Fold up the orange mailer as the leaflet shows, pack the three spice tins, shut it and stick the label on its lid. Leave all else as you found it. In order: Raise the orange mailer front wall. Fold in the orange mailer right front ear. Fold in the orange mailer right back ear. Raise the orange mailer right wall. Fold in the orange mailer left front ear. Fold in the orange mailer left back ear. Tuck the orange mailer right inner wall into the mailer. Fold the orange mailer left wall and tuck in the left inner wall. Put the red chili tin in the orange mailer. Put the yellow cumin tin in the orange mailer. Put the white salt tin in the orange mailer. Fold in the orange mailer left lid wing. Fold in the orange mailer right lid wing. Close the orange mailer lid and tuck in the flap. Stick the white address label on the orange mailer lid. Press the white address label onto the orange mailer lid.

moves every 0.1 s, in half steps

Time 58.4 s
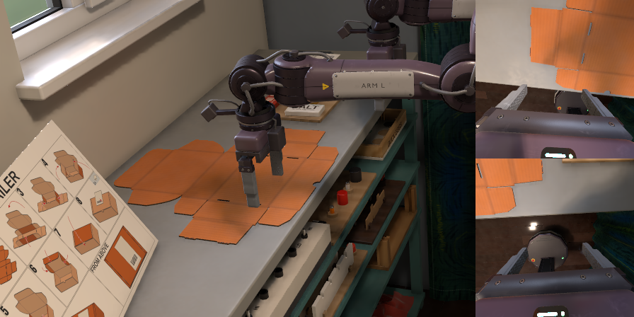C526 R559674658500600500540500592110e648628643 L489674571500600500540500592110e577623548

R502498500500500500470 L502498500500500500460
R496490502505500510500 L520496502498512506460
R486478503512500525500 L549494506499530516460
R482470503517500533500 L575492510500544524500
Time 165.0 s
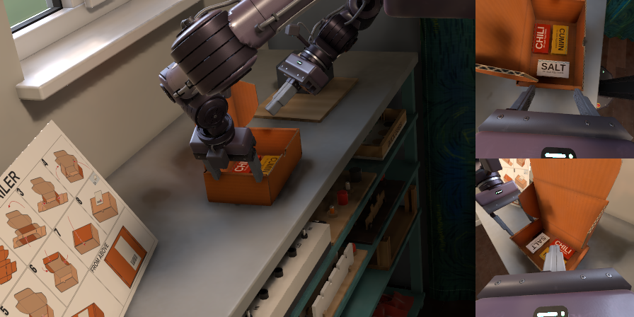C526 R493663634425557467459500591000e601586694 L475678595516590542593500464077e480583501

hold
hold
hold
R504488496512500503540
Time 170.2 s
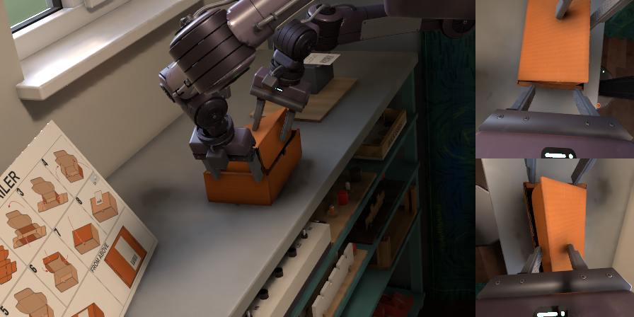C526 R492671623467594512412465533051e594625647 L475678594516589542593500464077e479582501

R528530494
R528530494
R522526496
R514524499
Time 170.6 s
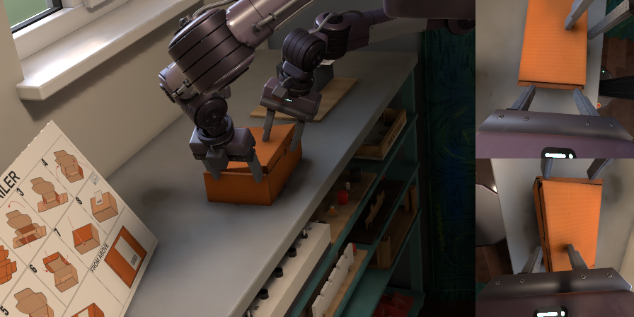C526 R497677622468594511412466533050e597625650 L475678594516589542593500464077e479582501

R508524501
R504522502
R502520502
R500514502
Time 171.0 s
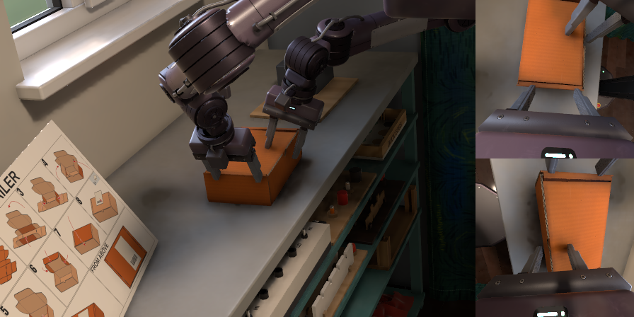C526 R497680622467594511412465533050e596624653 L475678594516590542593500464077e479582501

hold
R500500500
R500490500
R500488500
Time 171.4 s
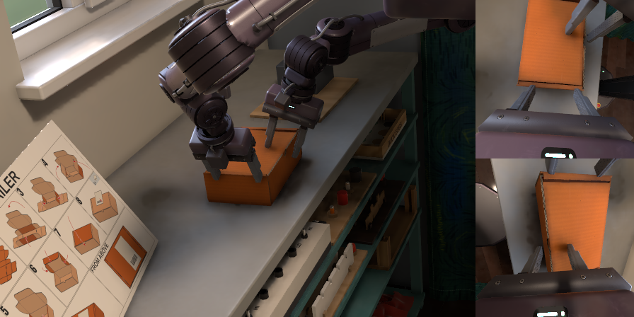C526 R497679621468594511412466533049e597624652 L475678594516589542593500464077e479582501

R500492502
R502498502
hold
R502498502500500500486 L504522496494500502460
R513482515502502504500 L504500498496498502460
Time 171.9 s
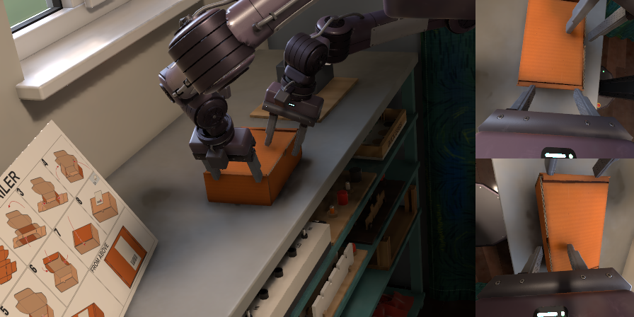C526 R498679622468594511412466533049e597624651 L475678594516590542593500464077e479582501

R529462536505502510500 L502472504500498500460
R545466563509502515500 L502444524512500497460
R561482586512504521500 L505434538525500492471
R566494597512504525500 L505446542529500490500
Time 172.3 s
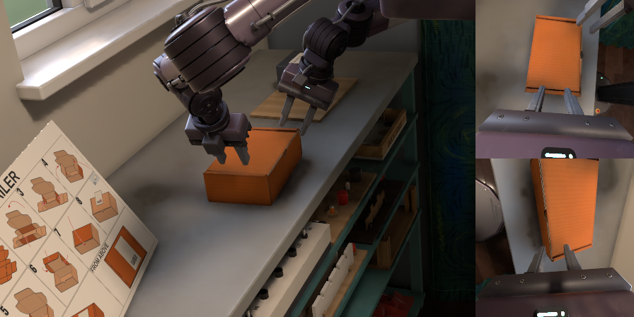C526 R506673634458589518417454533035e608615669 L475669599518585550594500465037e480580497

R560498602512504525500 L503462536525500492500
R554500606512506525500e544402575 L498480522516500495500
R552498606514506527500
R550496606516506529500
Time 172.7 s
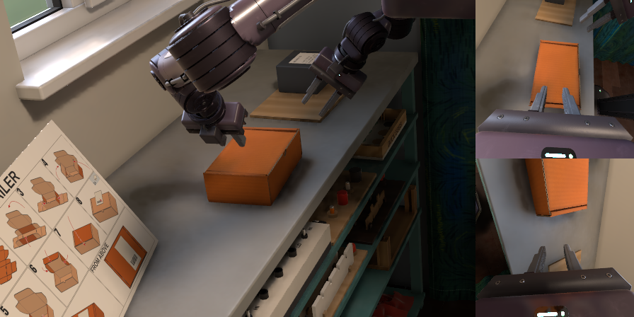C526 R519672658443577528429436530035e618592687 L475664604522577560594500465030e480580496

R546496609516506529500
R545498611514506529500
R543500611514506529500
R540500609516506529500
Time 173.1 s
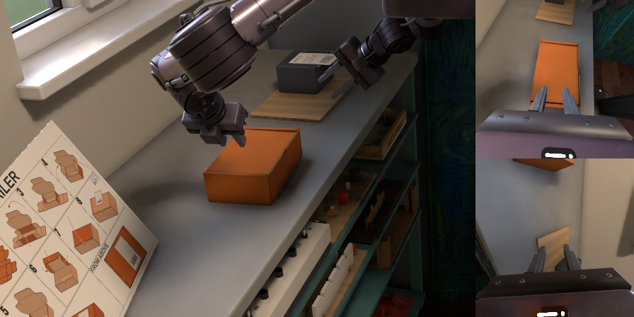C526 R529672683429559538446419525035e626582690 L475664604522577560594500465030e480580496

R540498609516506529500
R542496609514506529500
R542496607514506529500
R542496603514506527500
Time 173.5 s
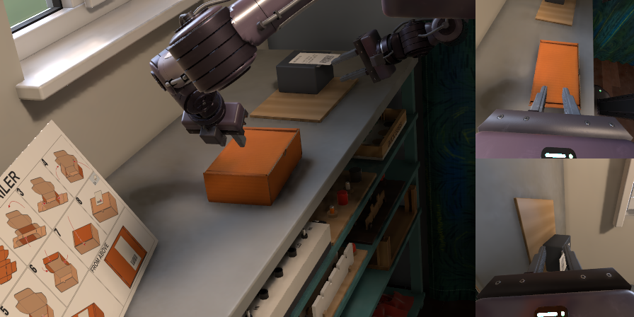C526 R538671708420537547467407516035e629581689 L475664604522577560594500465030e480580496

R541498595514506525500
R536496577512506521500
R528496554509504515500e487528491
R516498531505502510500
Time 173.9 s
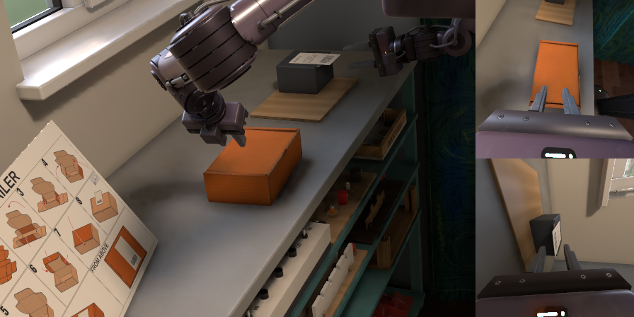C526 R546671725417520552483402509035e627587687 L475664604522577560594500465030e480580496

R505498514502502504500
hold
hold
hold
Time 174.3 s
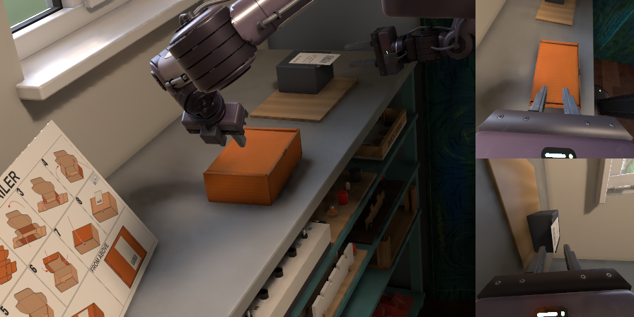C526 R547671727417518553484402508035e627588686 L475664604522577560594500465030e480580496

hold
hold
R502498496
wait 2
R482502505
R461506515500498500500
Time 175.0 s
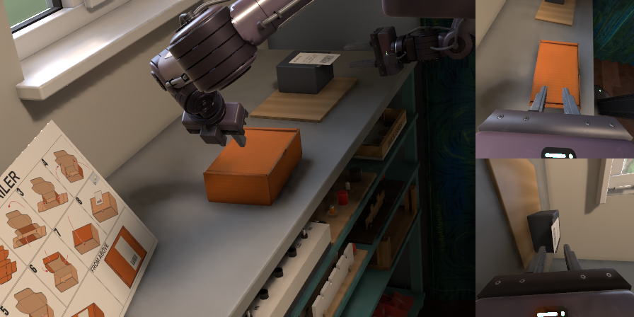C526 R545671728417518553484402508035e626589686 L475664604522577560594500465030e480580496

R459508515
R471506512
R477502510
R483500507
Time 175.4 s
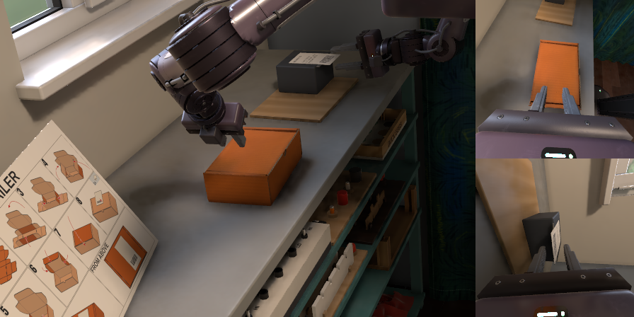C526 R538673731417518552484402508035e623592686 L475664604522577560594500465030e480580496

R486498505
R488498503
hold
hold
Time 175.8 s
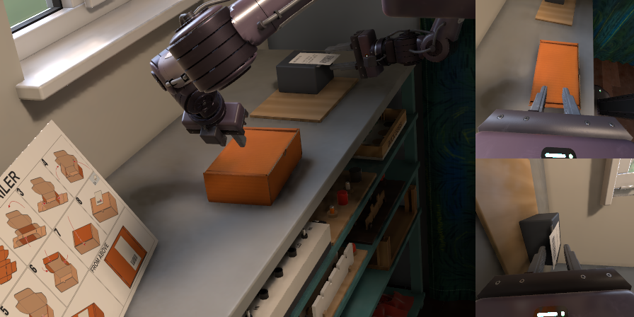C526 R535673733417518552484402508035e622593686 L475664604522577560594500465030e481580496

R502498498
hold
R502498498500500500464
R506498498
R512496497
hold
